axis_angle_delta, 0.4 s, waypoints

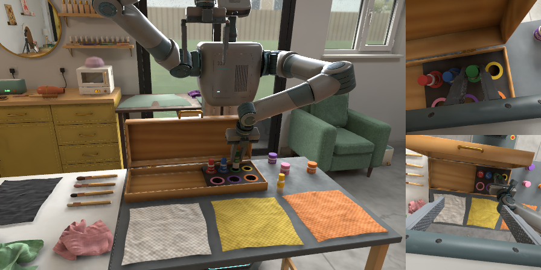R 405 -180 511, 0 0 -100, 0 100 0, 128. L 347 -25 85, -42 0 -91, 0 100 0, 26. Base. Camera 1376 -341 600, -92 15 -36, 16 99 1

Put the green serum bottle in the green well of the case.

right position: 0.0 0.0 0.0; rotation: -0.53 -0.84 0.15 0.1
left position: 0.1 -0.1 -0.3; rotation: -0.81 -0.27 0.53 0.1; gripper: 1.9
base: 0.0 0.0 0.0
